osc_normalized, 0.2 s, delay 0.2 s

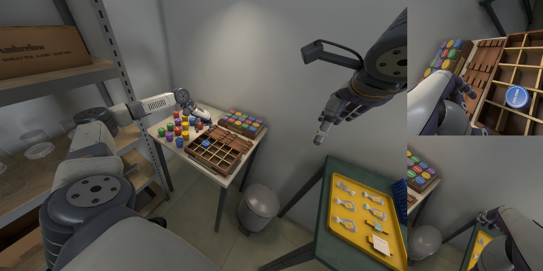R 519 -1 335, 0 0 -100, 100 0 0, 96, tips 15 -12 123, 21 106 124, 4 106 125, -13 107 122, -28 104 102. L 559 426 92, 1 0 -100, -77 64 0, 33, tips 15 -14 125, 15 -80 125, 6 -43 74, -10 -41 64, -21 -39 58. Base. Camera 115 54 545, 58 49 -65, 64 -77 0

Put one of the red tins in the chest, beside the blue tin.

[0.000, 0.000, 0.000, 0.000, 0.000, 0.000, -1.00, 0.000, 0.000, 0.000, 0.000, 0.000, 0.000, 0.000, 0.000, 0.000, 0.000, 0.000, 0.000, 0.000, 0.000, 0.000, 0.188, 0.222, 0.000, -0.006, -0.002, 0.100, 0.32, 0.000, 0.000, 0.000, 0.000, 0.000, 0.000, 0.000, 0.000, 0.000, 0.000, 0.000, 0.000, 0.000, 0.000, 0.000, 0.000, 0.000, 0.000]
